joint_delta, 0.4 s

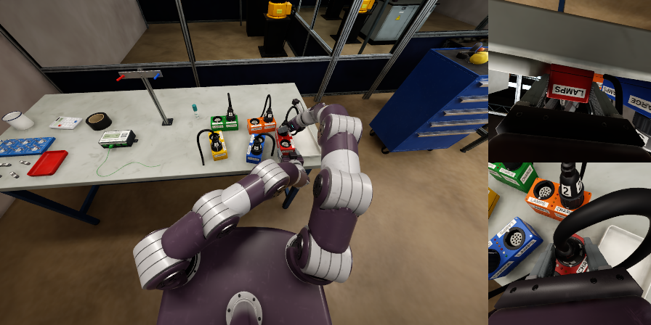R joints 15 43 27 53 -132 -45 -89, 664 -231 93, 46 42 -78, 67 -74 0, 54. L joints -57 73 2 67 75 -54 -38, 548 -240 36, 94 -1 -34, 1 100 -1, 75. Torso joints 678. Camera 16 -4 694, 58 -1 -82, -2 -100 0

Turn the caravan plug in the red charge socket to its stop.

R512554464447482414461512 L501499500500499501506490
